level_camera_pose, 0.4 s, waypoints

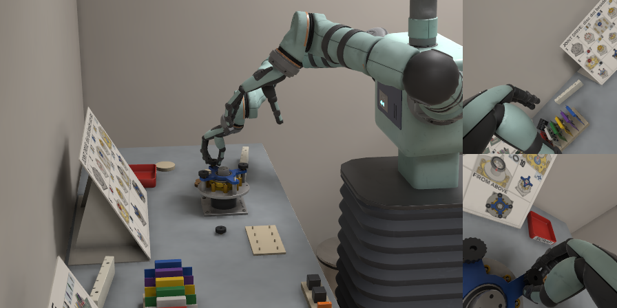R -48 742 2008, 0 100 0, -82 0 58, 21, tips 13 22 104, 18 56 106, 3 55 105. L 48 455 1463, 0 100 0, 99 0 11, 81, tips 13 10 103, 18 -89 104, 3 -90 105. Base. Camera 859, 0 34 94, 100 0 0
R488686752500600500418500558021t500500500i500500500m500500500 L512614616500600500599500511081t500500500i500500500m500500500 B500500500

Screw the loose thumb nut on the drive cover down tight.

R488685752500600500414500551022t500499500i500501500m500500499
